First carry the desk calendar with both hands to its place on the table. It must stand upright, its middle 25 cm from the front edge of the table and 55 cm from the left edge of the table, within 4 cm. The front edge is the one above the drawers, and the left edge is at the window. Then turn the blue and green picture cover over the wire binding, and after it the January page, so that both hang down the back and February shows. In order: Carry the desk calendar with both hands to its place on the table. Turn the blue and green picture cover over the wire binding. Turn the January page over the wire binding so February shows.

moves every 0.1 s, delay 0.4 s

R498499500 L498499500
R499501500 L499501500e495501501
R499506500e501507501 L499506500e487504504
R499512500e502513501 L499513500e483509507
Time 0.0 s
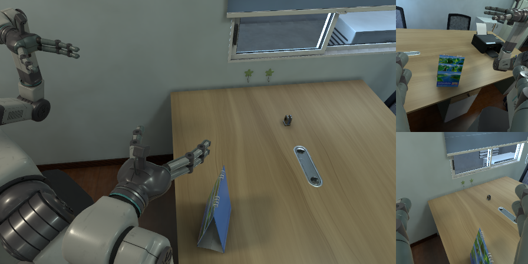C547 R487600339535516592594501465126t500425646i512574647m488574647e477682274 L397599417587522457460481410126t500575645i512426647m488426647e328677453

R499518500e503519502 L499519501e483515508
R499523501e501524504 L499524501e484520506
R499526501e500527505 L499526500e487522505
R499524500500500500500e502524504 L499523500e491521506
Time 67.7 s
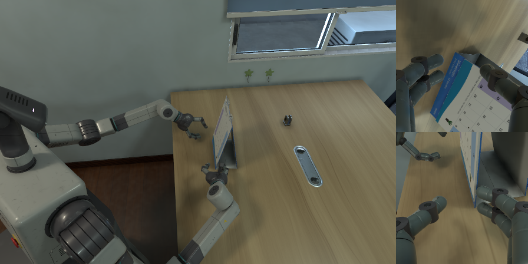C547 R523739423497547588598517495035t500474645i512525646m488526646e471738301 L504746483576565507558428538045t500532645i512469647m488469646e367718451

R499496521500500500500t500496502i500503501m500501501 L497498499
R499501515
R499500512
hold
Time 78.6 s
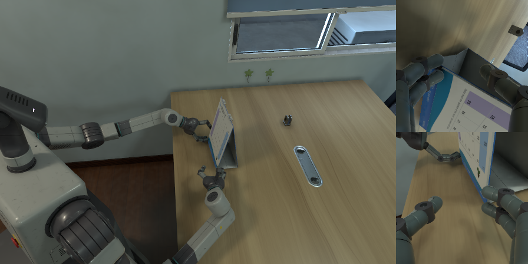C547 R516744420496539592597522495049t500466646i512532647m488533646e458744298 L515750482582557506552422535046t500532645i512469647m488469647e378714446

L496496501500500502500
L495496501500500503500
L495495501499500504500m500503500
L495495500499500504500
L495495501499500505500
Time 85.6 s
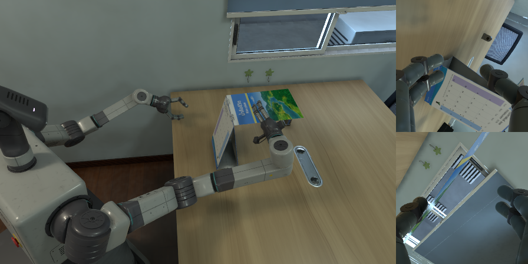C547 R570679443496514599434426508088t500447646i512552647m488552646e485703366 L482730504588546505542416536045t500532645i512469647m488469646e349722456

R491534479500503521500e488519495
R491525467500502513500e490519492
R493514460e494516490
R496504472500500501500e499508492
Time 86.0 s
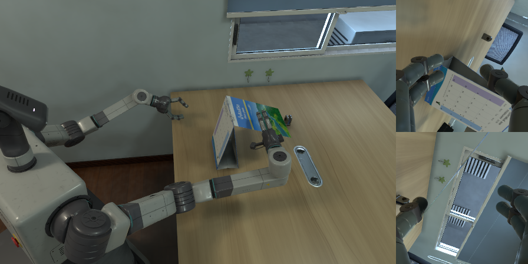C547 R571694442497514599468406512089t500446646i512552647m488552646e483708364 L482730504588546505542416536045t500532645i512469647m488469646e349722456

R498500490
hold
hold
hold
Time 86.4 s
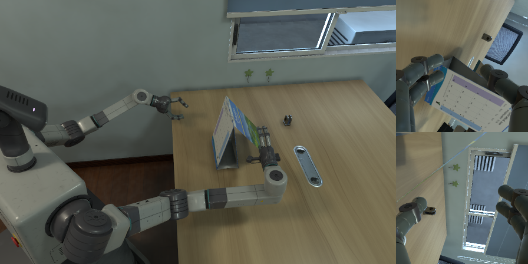C547 R568705430498513599489401513090t500446646i512553647m488552646e477717361 L482730504588546505542416536045t500532645i512469647m488469646e349722456

hold
R496496496499499495500
R492495493498498489500
R489493489498496483500
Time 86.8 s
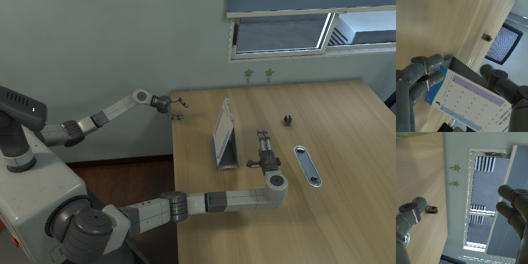C547 R568706427497514599489401513090t500446646i512553647m488552646e477717361 L482730505588546505542416536045t500532645i512469647m488469646e349722456

R486492487498495479500
R485491486498495477500
R485492486497495477500e496508494
R485491486497494476500
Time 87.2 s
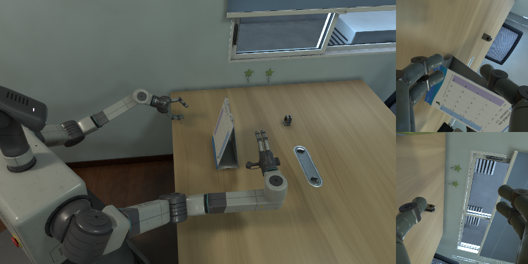C547 R566705425497516599478404515090t500446646i512553647m488552646e477719360 L482730504588546505542416536045t500532645i512469647m488469646e349722456

R485491487498494477500
R485492486498495476500
R485492486498495477500
R487493488498495481500e498506493
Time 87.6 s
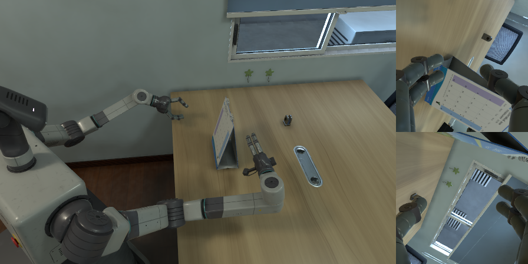C547 R560702419496521598446417515090t500446646i512553647m488552646e475723357 L482730504588546505542416536045t500532645i512469647m488469646e349722456

R490494490498496485500
R492494493499497489500
R494495495499498492500
R496497497
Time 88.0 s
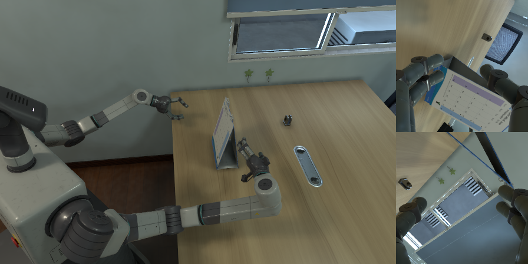C547 R554699414496525597420441512090t500446646i512553647m488552646e473727352 L482730504588546505542416536045t500532645i512469647m488469646e349722456

hold
hold
hold
hold
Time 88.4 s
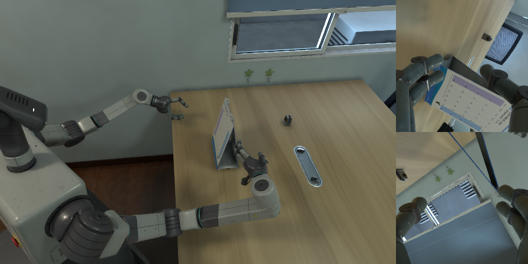C547 R552698411497528596412454510090t500446646i512553647m488552646e473729350 L482730504588546505542416536045t500532645i512469647m488469646e349722456

hold
hold
hold
hold
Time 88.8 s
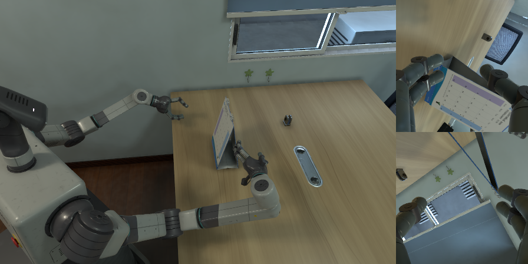C547 R552698411497528596412454510090t500446646i512553647m488552646e473729349 L482730504588546505542416536045t500532645i512469647m488469646e349722456

hold
hold
hold
hold
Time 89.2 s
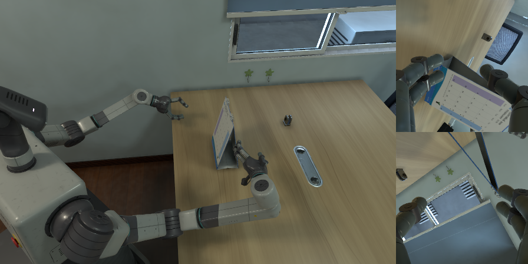C547 R552698411497528596412454510090t500446646i512553647m488552646e473729349 L482730504588546505542416536045t500532645i512469647m488469646e349722456

done
